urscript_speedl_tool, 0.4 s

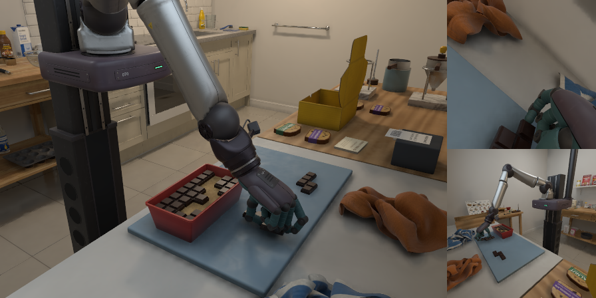R 102 425 576, 0 100 0, 89 0 -46, 26, tips 16 18 107, 16 75 107, 6 44 67, -10 40 59, -21 40 54. Base. Camera 450, 0 40 92, 100 -1 0

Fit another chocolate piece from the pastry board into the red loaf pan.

speedl(in_tool([0.002, 0.001, -0.030, 0.00, 0.00, 0.00]), a=5)
rq_move(226)
set_thumb([0.000, 0.000, 0.000])
set_index([0.000, 0.000, 0.000])
set_middle([0.000, 0.003, -0.008])
set_ring([-0.002, 0.003, -0.006])
set_little([-0.001, 0.004, -0.007])
set_base([0.000, 0.000, 0.000])
